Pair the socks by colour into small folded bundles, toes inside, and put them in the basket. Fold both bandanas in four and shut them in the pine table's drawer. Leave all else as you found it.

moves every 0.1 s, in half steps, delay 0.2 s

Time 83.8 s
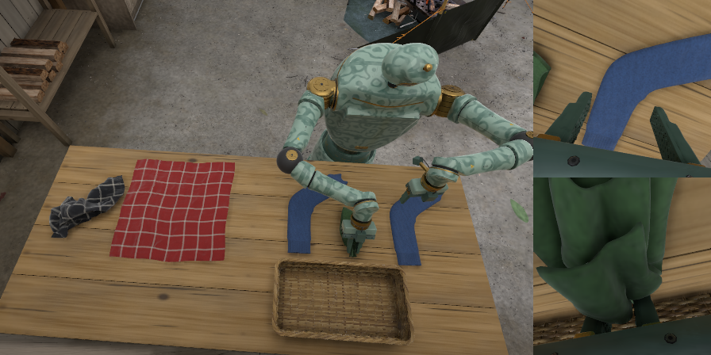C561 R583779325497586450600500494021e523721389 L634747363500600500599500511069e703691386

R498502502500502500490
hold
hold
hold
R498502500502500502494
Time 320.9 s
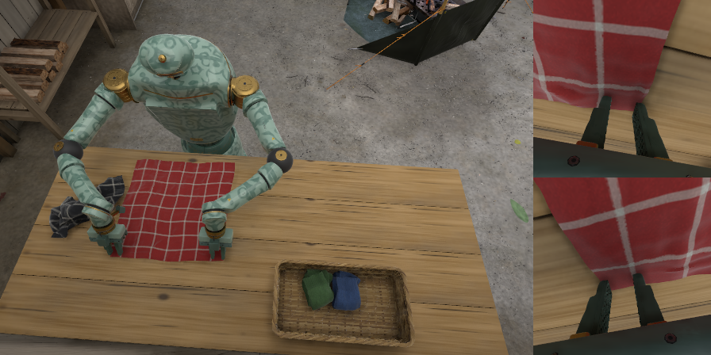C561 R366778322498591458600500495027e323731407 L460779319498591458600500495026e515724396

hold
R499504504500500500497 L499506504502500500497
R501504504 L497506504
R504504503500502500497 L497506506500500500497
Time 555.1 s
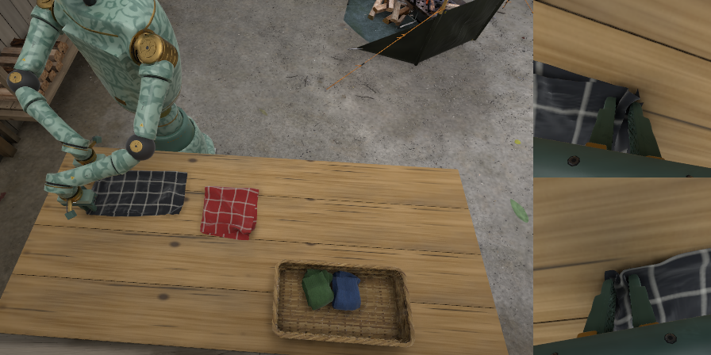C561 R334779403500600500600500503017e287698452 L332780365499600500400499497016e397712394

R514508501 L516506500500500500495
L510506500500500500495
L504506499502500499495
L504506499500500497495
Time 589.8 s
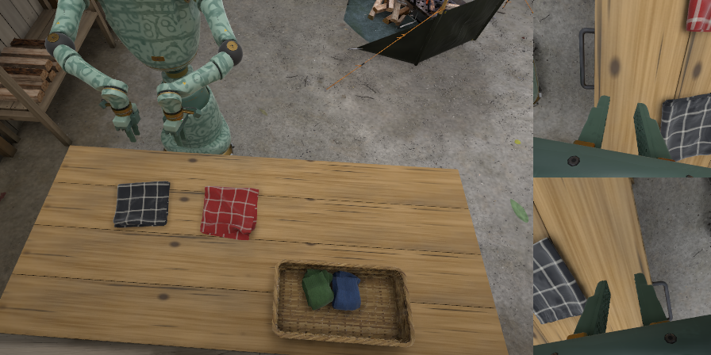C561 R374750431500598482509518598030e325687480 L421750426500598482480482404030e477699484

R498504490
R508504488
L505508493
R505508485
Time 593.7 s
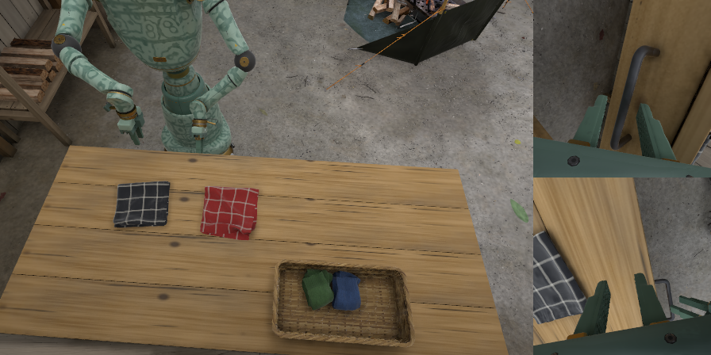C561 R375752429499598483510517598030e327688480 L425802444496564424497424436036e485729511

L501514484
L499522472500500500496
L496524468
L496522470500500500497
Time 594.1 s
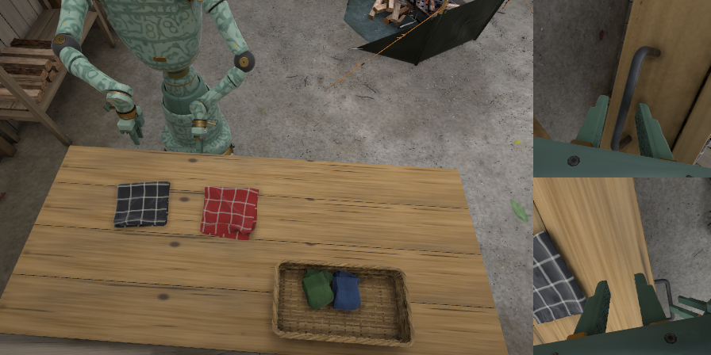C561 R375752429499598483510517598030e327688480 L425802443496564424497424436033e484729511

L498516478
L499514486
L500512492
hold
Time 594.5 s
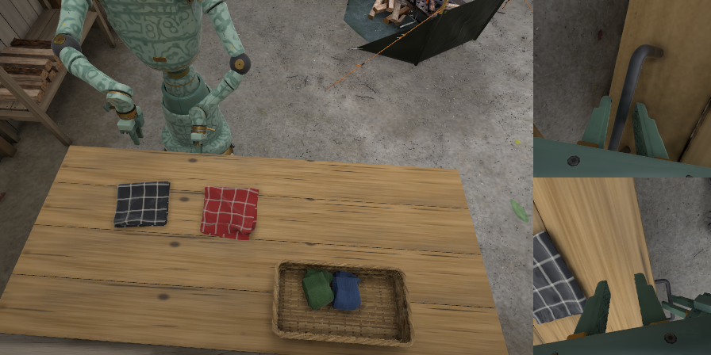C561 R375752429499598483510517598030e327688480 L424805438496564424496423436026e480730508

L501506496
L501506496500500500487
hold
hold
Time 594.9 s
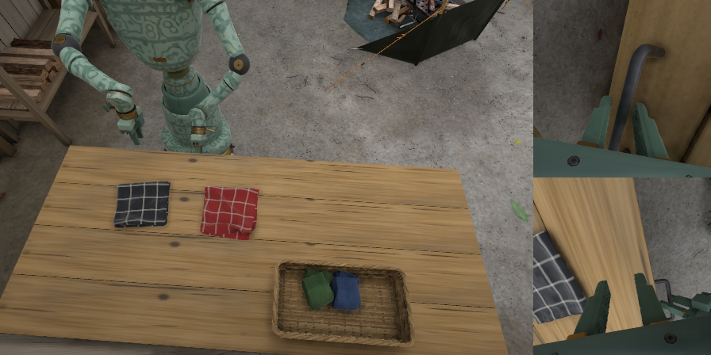C561 R375752429499598483510517598030e327688480 L424806437496564424496423436026e479730508

hold
L502508498500500500487
hold
hold
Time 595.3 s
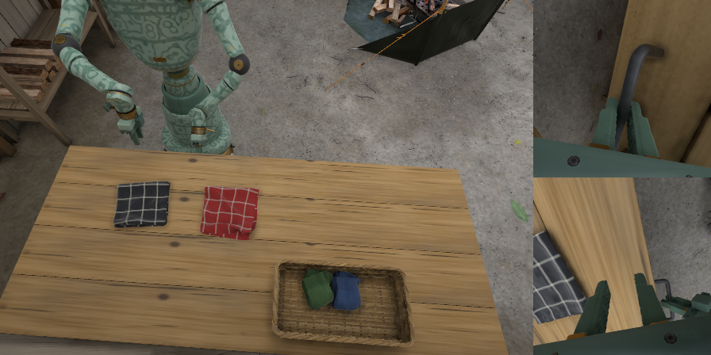C561 R375752429499598483510517598030e327688480 L424806437496564424496424436012e479730508

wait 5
L502506502
L502506508
L503506516502500500500
L502506522
R504504491 L503506526
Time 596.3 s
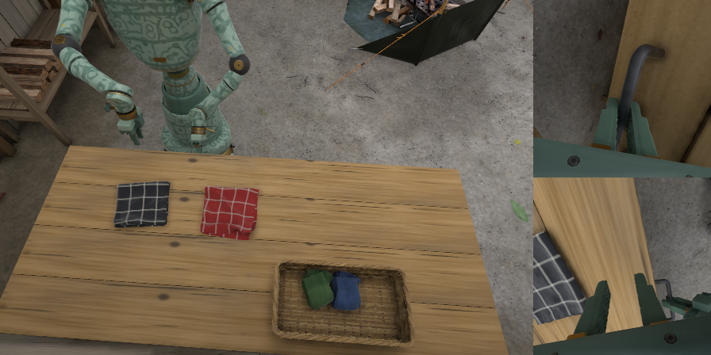C561 R375752428499599483510517598030e327688480 L424806437496564424497423436012e479730508

L501506528504500501500
L502508530508500500500
L502508532510500500500
L503508536512500500500
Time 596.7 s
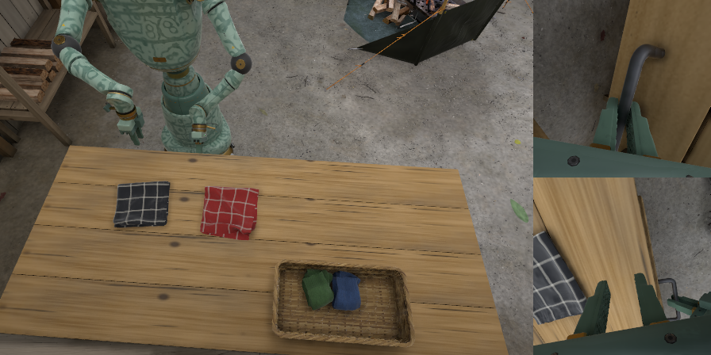C561 R375752428499599483510517598030e327688480 L424806442496566425497424435012e481730510

L504508540512500500500
L502508542512500500500e508502509
L503508544512502500500
L503508544512502500500
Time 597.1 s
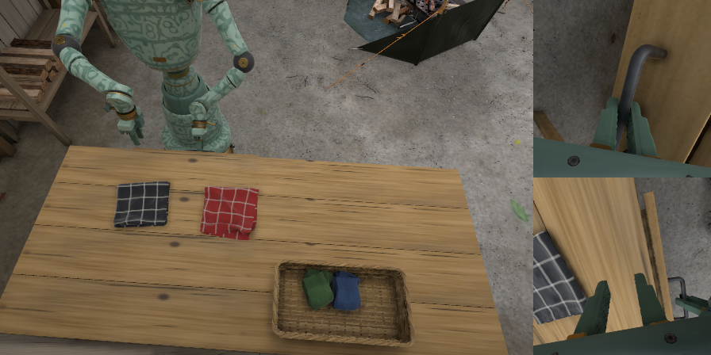C561 R375752428499599483510517598030e327688480 L424806449497571430497430429012e484729512

L501508549514502499500
L502508553514500499500
L502508551512500500500
L501508536508502500500
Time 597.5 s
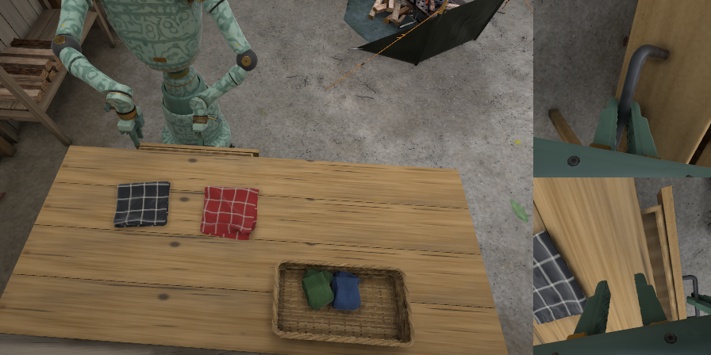C561 R375752428499599483510517598030e327688480 L425806456497576435496435424012e487729513

L500508518506502501500
hold
hold
L500508522506500501500
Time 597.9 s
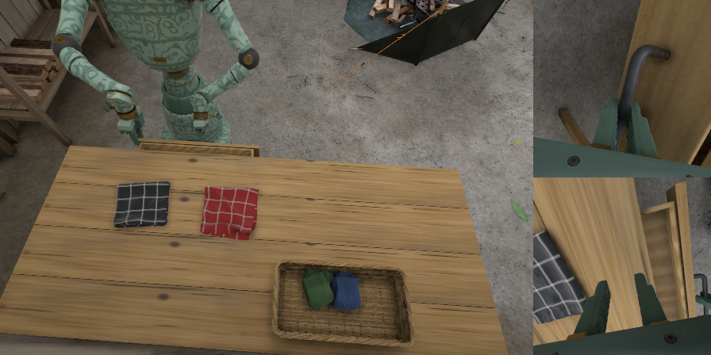C561 R375752428499598483510517598030e327688480 L425806461497578438496437422012e489728515

L501510538512500500500
L501510547514500499500
L501510547514502499500
L501510547515502501500
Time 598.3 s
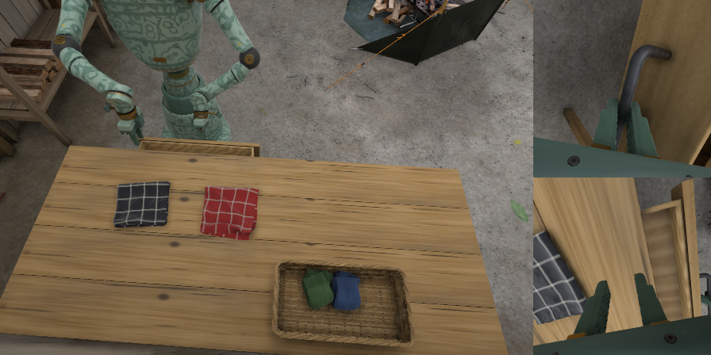C561 R375752428499599483510517598030e327688480 L425806465498581441496441419012e490728516

L501510547515500501500
L501510547516500501500e493510507
L501510547516500499500e491510506
L499512547515500501500
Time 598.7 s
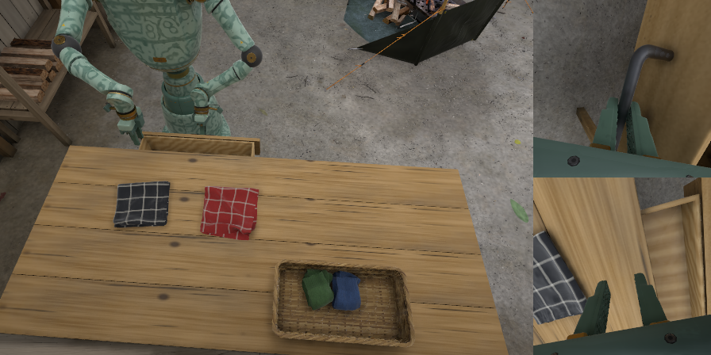C561 R375752428499599483510517598030e327688480 L426806473498585448496448415012e493727518

L499512549515502501500
L499512549516502501500
L499512547516500501500
L499512547516500501500
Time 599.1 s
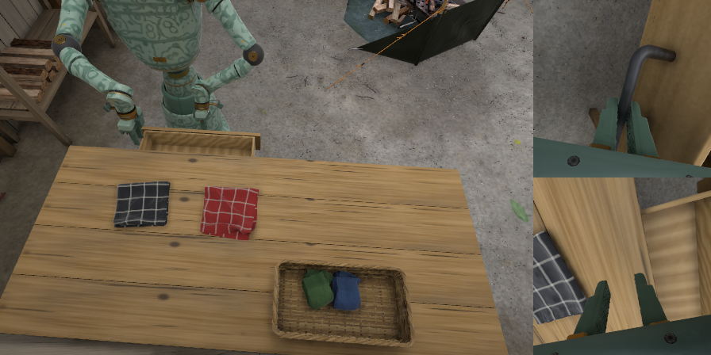C561 R375752428499598483510517598030e327688480 L426806480498588453496453412012e494727519

L499512547515502501500
L499512535
L498512521508500500500
hold
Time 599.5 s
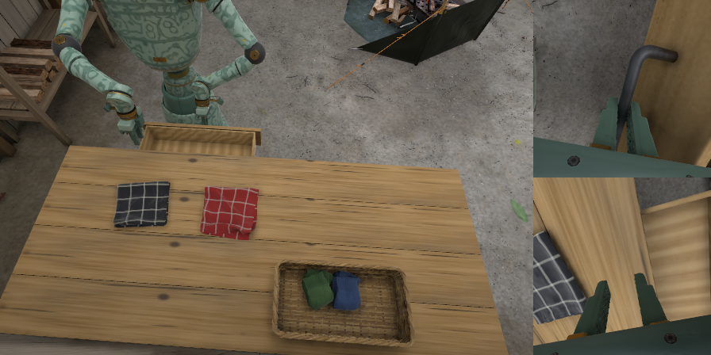C561 R375752428499599483510517598030e327688480 L427806487498592460496460409012e495726521

hold
L497512517
L498512523
L499512527
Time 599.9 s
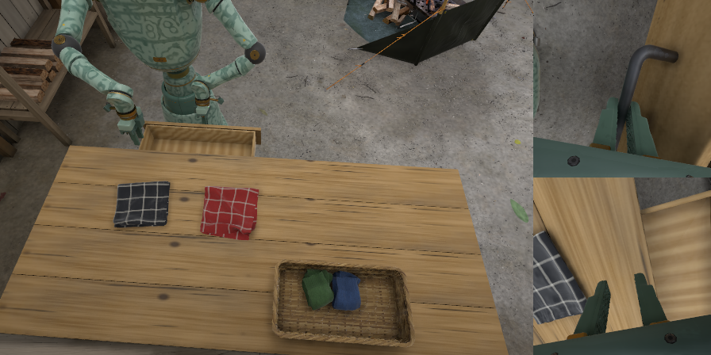C561 R375752428499599483510517598030e327688480 L427806488499592461496461408012e496726521

L499512525
hold
L499512515
hold
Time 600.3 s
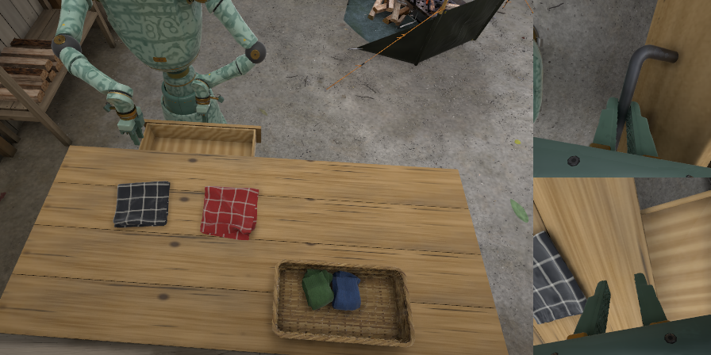C561 R375752428499598483510517598030e327688480 L427806490499592461496461408012e496726522

hold
L498512523506502501500
L500512533510502500500
L499512539513502502500
L501514536513500502500
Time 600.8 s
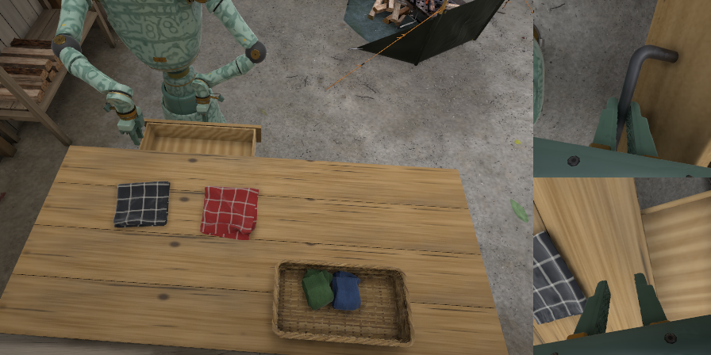C561 R375752428499599483510517598030e327688480 L427806492499593462495462407012e497726523

L501514538512500500500
L500514541512500500500
L500514541513502502500
L501514538513502502500e483518505
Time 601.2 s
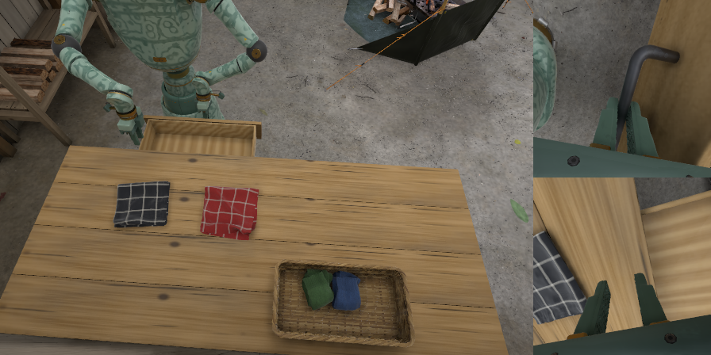C561 R375752428499598483510517598030e327688480 L427806497499594466496466406012e497726524

L501514538513500502500
L501514536512500500500
L499514529
L500514518
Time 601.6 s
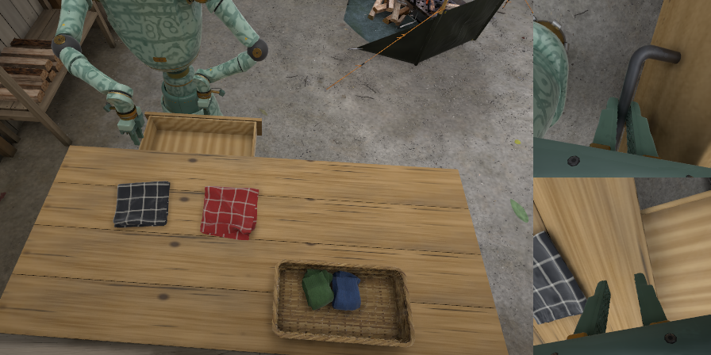C561 R375752428499599483510517598030e327688480 L428806503499596471495471404012e498726525

hold
hold
L500514518
L500516522
L499516527
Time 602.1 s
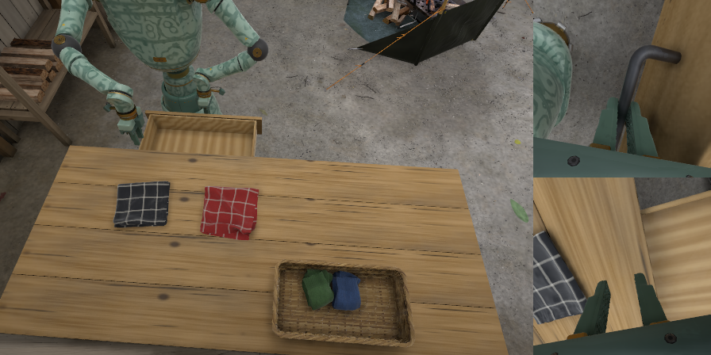C561 R375752428499598483510517598030e327688480 L428806504499596472495472404012e498726526

L499516527
hold
hold
hold
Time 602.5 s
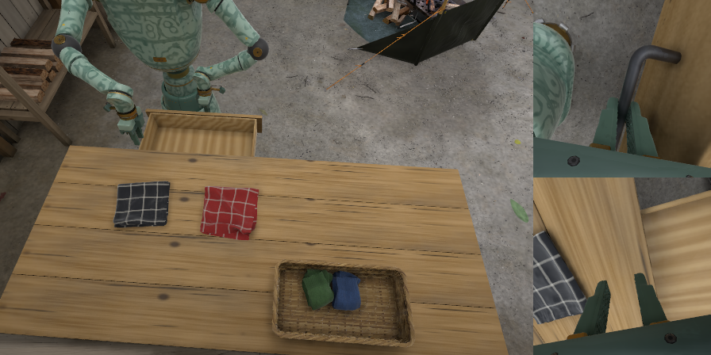C561 R375752428499598483510517598030e327688480 L428806507499596472495472404012e499726527

L499516516
L500516520
L501516524
L500516522
L500516520
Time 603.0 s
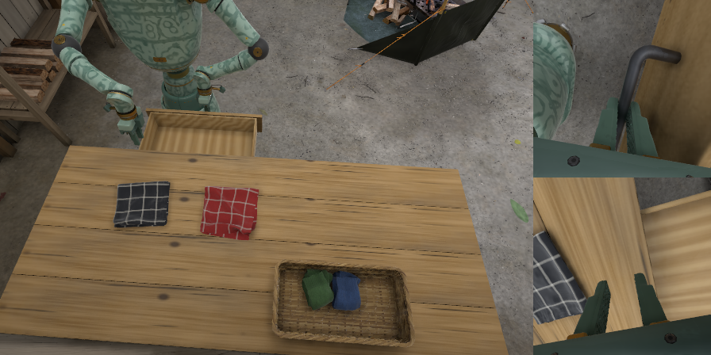C561 R375752428499599483510517598030e327688480 L428806508499596472495472404012e499726527

hold
hold
hold
L500514508506500501510
L501514506506500501516
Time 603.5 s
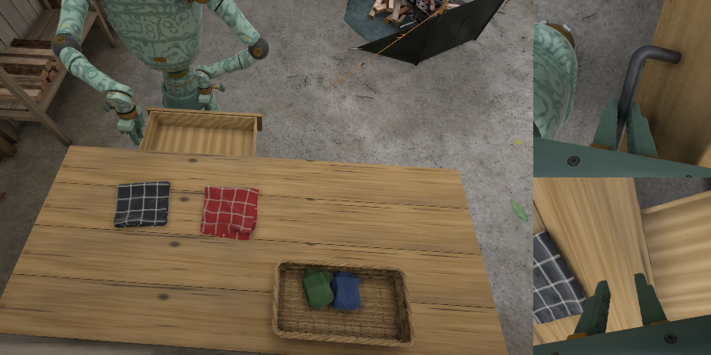C561 R375752428499598483510517598030e327688480 L428806509499596472495472404012e499726528

L504512501
L506504497
L506490499
L505474503500500500503
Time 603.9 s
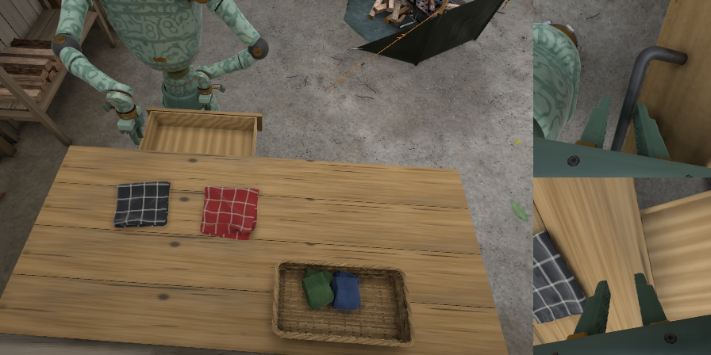C561 R375752429499598483510517598030e327688480 L428807510499597474496474404028e499726528

L504452509
L504436511
L506432509
L507434505502500500503e489510498
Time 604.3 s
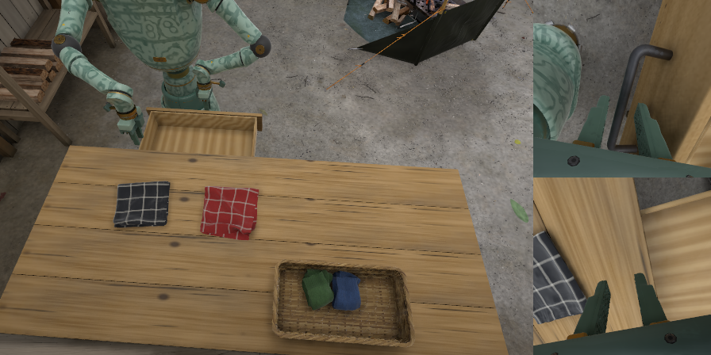C561 R375752429499598483510517598030e327688480 L428798512499596474496474404031e501724529

R504506489500498502500 L505438495
R502506487498496502503 L498444480504498501500
R498508488498494500500 L492448461506496501500
R494508489498494500500 L487450445507496503504
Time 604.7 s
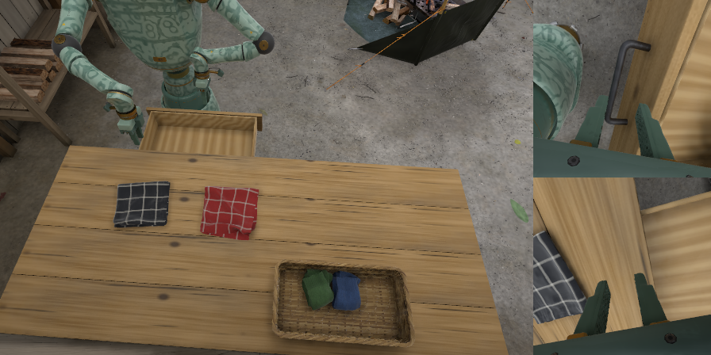C561 R375752429499598483509517598030e327688480 L428783512499597474496474404034e505719528

R494508489498494502500 L484452430
R494506489498494502503 L483456424504498501500
R494506489498494502500 L482464420506498501500
R492508489498496500500 L480472418
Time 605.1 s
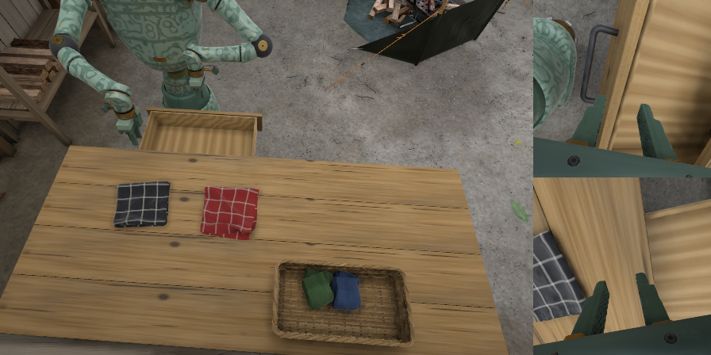C561 R373752428499598481504519598036e325688480 L424769497499597476498476403038e502718519

R494508489498496500500 L482480420504496501500
R496508489498496500500 L483484422502496500503
R496506489498496500500 L482486420500496500500
R496508489498498500503 L480488416
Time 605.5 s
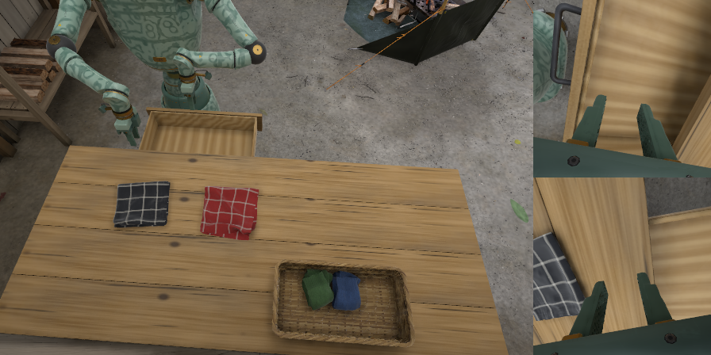C561 R371752428499598479500521598036e322688480 L419762481499598478499478402039e495718509

R496506489498498500500 L479488414500496502500
R496508489500496500500 L478488410
R494508489500496500500 L478490407500496500500
R494508489 L477492403500496500500
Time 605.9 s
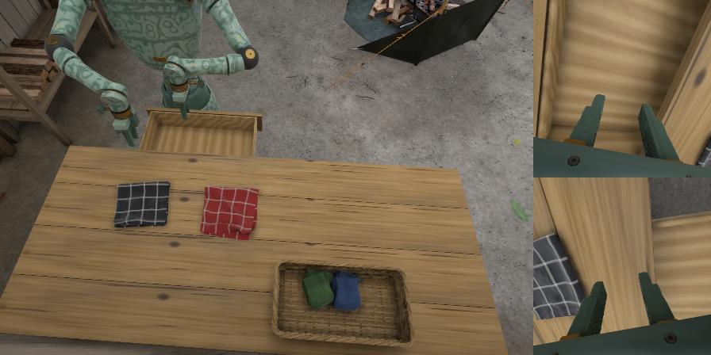C561 R369753428500597478498522597039e320688480 L414758463499598478501478402041e487716500

R495506487498498500500 L477494401e418490445
R495506487498496500503 L476496399500498500500e414490447
R496508489498496500500 L473498395498496500500
R496508489 L474500397498496500500
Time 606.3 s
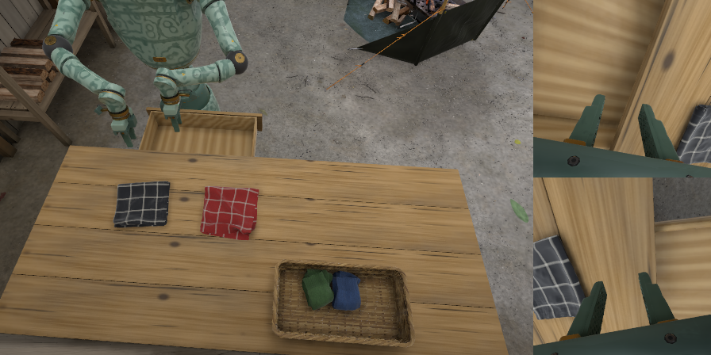C561 R367753427500597477497523597039e318689481 L410756446500598478503478402041e478715493

R498506490500498500500 L485502434
L497504472
hold
R504506491
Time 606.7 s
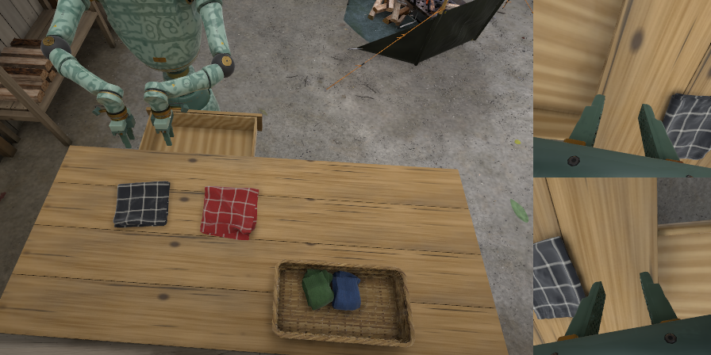C561 R366754427501597476495524597042e317689481 L405755431501598478505478403041e466713486

hold
hold
hold
hold
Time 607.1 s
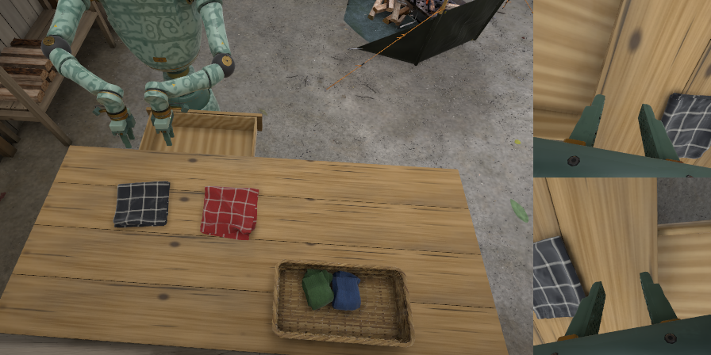C561 R366754427501597476495524597042e317689481 L406755430501597477505477403041e466713486

hold
R504506489
R506508487
R506510487
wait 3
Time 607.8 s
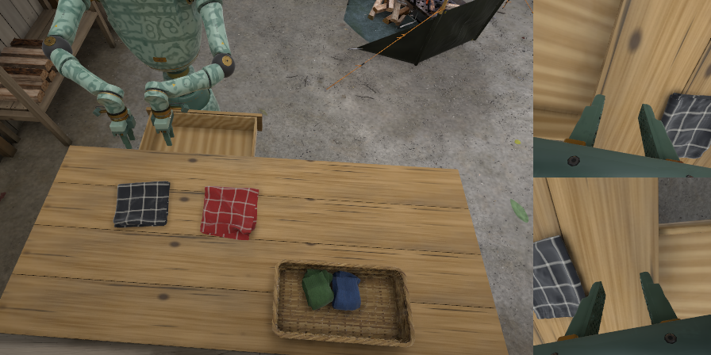C561 R366754426501597476495524597042e318690481 L406755430501597477505477403041e466713486

hold
R504504491
Re438496504 Le479500486
Re435498502 L501504496e480506483
R502504491e433502501 Le482508479
Re433502499 Le481508477
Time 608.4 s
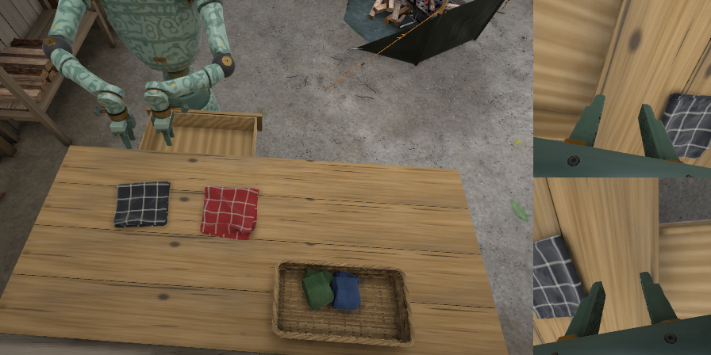C561 R367754426501597476495524597042e317690480 L406755431501597477505477403041e466714485

Re433506499 Le483510475
Re432508497 Le484510472
Re430510497 L501504494e484510469
R502502491e430510495 Le483510467
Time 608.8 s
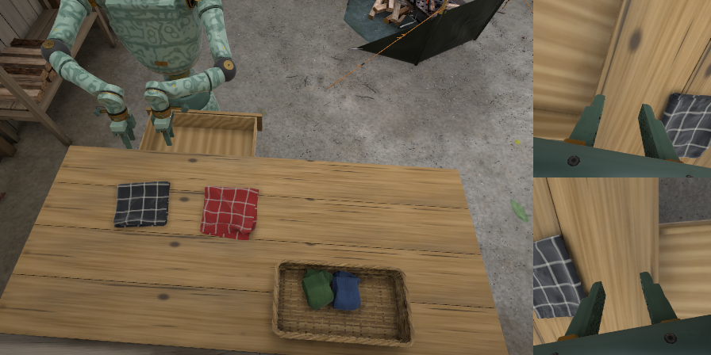C561 R367754426501597476495524597042e315692479 L406754430500597477505477403041e467717483

R503502493e432510495 Le485508464
Re434512495 Le486506462
Re434512497 Le486502460
Re436510496 Le486498460
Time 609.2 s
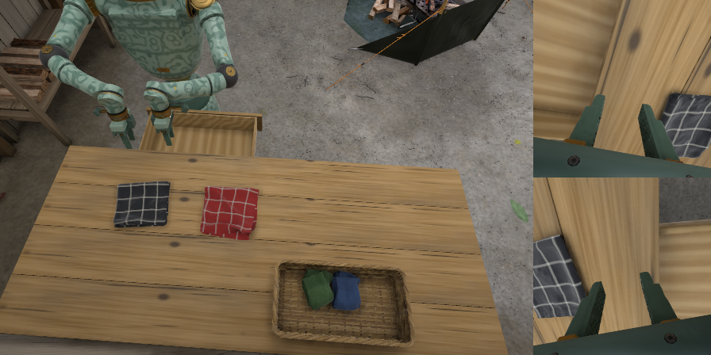C561 R366754426501597476495524597042e312696475 L406754430501597477505477403041e469723478

Re436510498 Le486494458
Re438510498 Le486492458
Re438512498 L499506496e484488458
Re441510499 Le484486458
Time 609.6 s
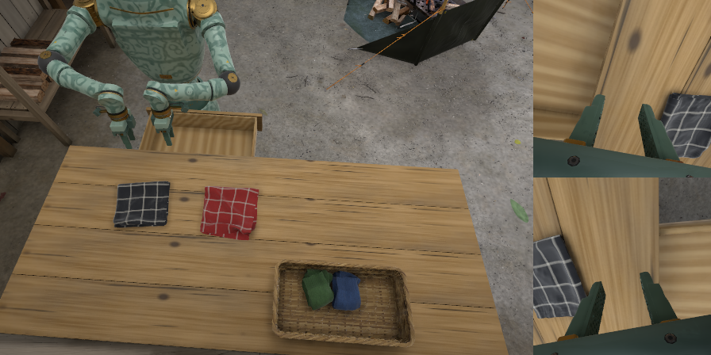C561 R366754426501597476495524597042e309700471 L406754430501597477505477403041e471726473

Re441510499 Le484484458
R503504495e441510499 Le482482459
Re443510499 Le482478459
Re444508503 Le481476463
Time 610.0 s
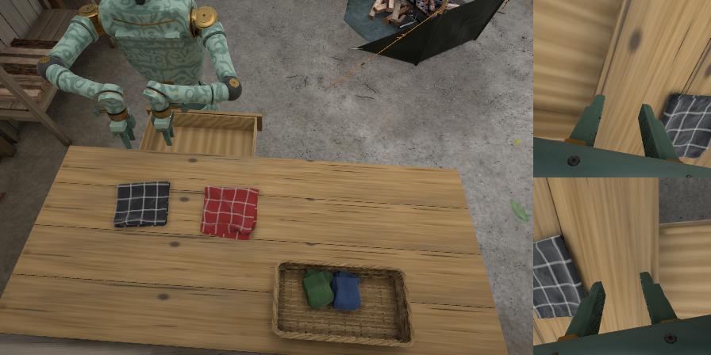C561 R366754426501597476495524597042e308703468 L406754430501597477505477403041e473729468

R503504493e446506504 L502506498e479474467
Re448502506 Le476472472
R503506493e449502508 L499508496e475474474
R503506493e449500510 Le473472477
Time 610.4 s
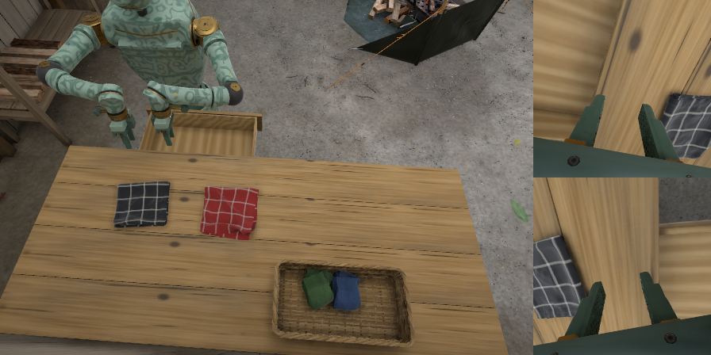C561 R366754426501597476495524597042e307705466 L406754430501597477505477403041e474730464

Re449500512
hold
hold
hold
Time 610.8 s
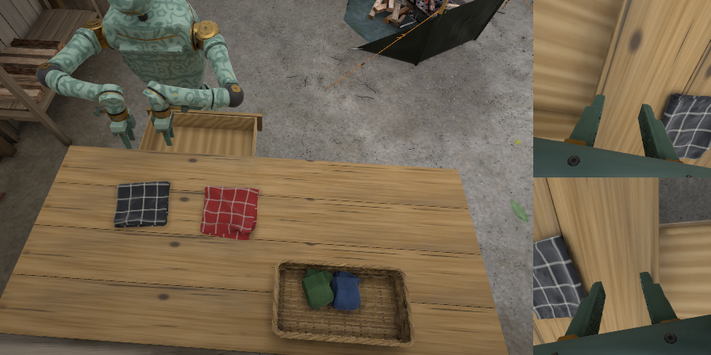C561 R366754426501597476495524597042e306706465 L406755430501597477505477403041e474730463

R498516470 L496516470
R494526446 L492526447500500502503
R491530432 L487532433
R489528435 L487530433
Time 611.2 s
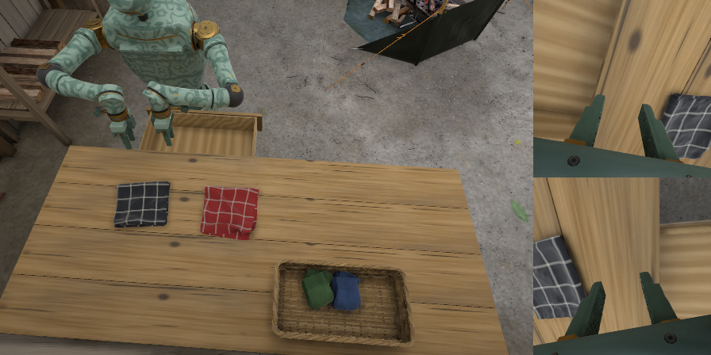C561 R366755425501597476495524597042e307707465 L406755429501597477505477403041e473731463

R489526435 L487526433
R491528434 L487528433498500500500
R493530432 L487530431e428504487
R491530431 L489530433e426502488
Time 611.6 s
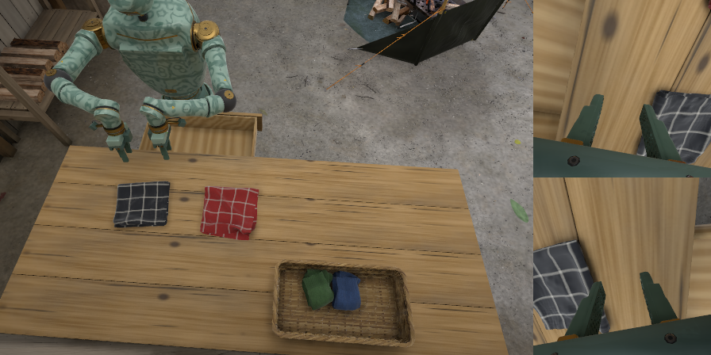C561 R363760413501597477495523597042e311713464 L403760416501598478506478403044e465736461

R491528431 L487530433
R492528428498500500503 L487528433
R492528426 L489528433496500501500
R494528428498500498500 L489526435
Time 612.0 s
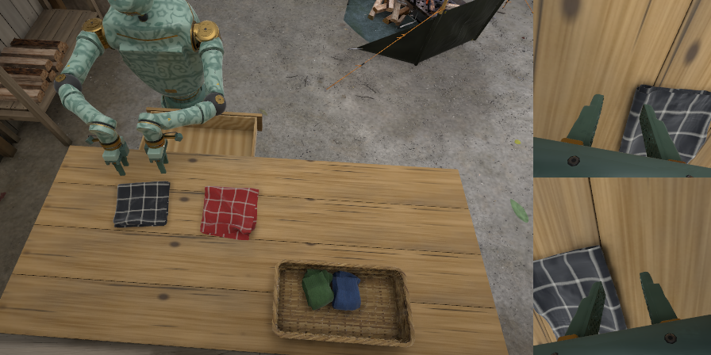C561 R361765400501597477495523597042e318717463 L400766403501598478506478403044e454739460

R498518447 L493518454
hold
L500504492
hold
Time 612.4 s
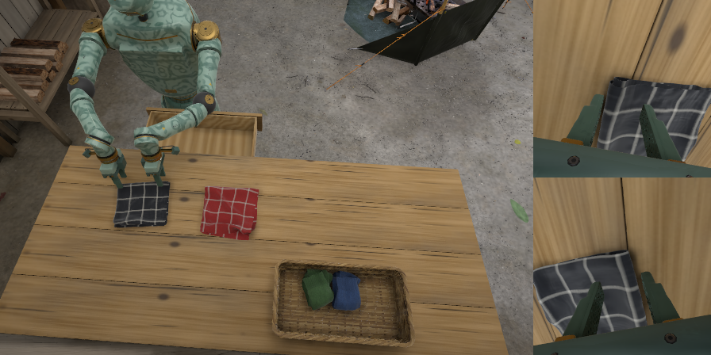C561 R359770390502597476494524597045e329720463 L398770392501597477506477403044e445736458

hold
hold
hold
L499504494
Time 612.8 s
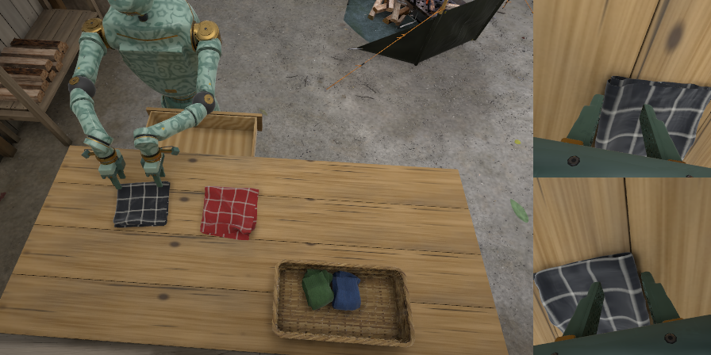C561 R359769389502597475495525597045e329720463 L398770392501597476506476403044e445736459

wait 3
R500518478504502501500 L500520492506500501500
R496530468508502500500 L500532490510500500500
R506534466510500500500 L500536490512500500500
R552524474508486500500 L500532492513500502500
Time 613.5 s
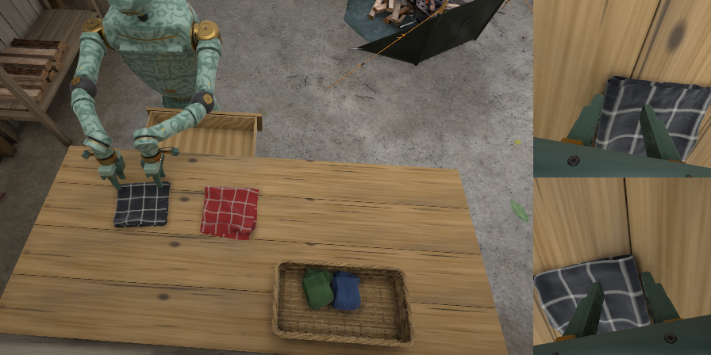C561 R358772389502598478494522597045e334720463 L398772391501598479506479402044e443736458

R503530473509502502500e527494505 L500528492511500502500
R484530469e489500498 L500526492506500501500
R479528465e493498495 L496524491504500499500
R521514473502494500500e530488506 L498518492504500499500
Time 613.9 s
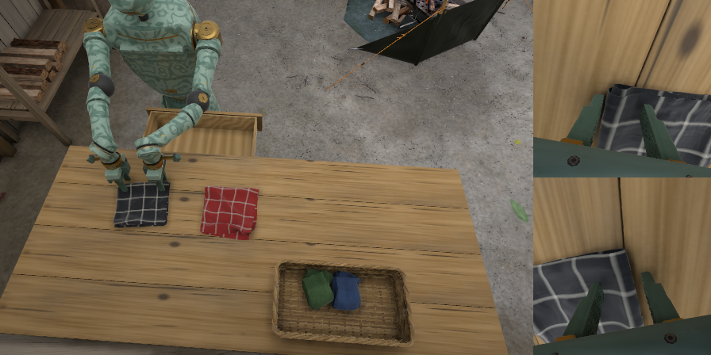C561 R358777390501598483494517598045e346721465 L399777391500599486506486401044e438734458

R511508471502500500500e514490499 L503510493
Re510488498 L500508492502500502500
R508504468502500502500
R514506469502498502494 L498506492502500500495
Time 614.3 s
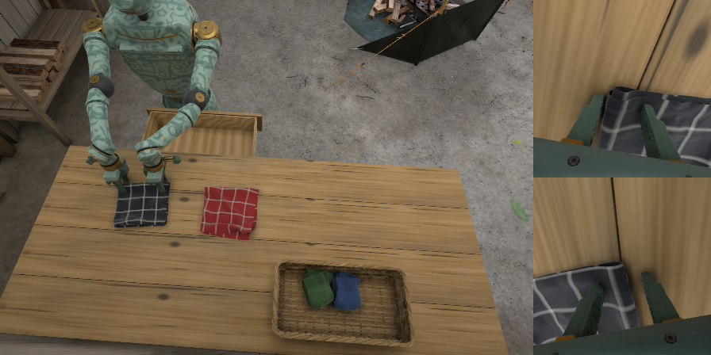C561 R358778390501599484494516598045e347721466 L399779391500599487506487401044e437733458

R508506466
R510504466500500500500
R510506466502502500500
Re502488500
